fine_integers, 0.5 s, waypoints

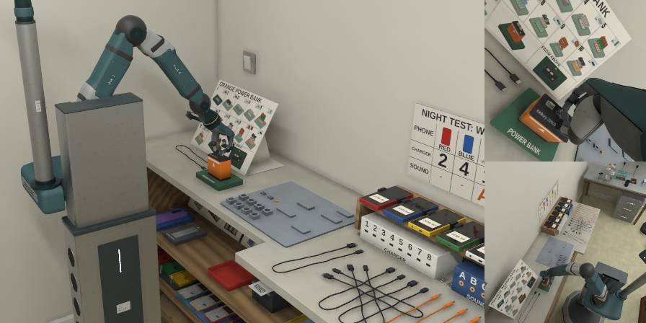R 47 -503 104, -6 8 -99, 3 -100 -9, 0, tips 18 38 105, 20 53 106, 6 45 62. Base. Camera -1799 601 960, 78 -50 -38, -54 -84 0
4747,-50263,10437,-30549,-542,848,0,1786,3770,10504,1978,5277,10647,640,4520,6245,0,0,0

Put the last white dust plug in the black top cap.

4743,-50271,9927,-30418,-528,961,0,1886,4070,10404,1978,5077,10647,644,4443,6308,66,0,0
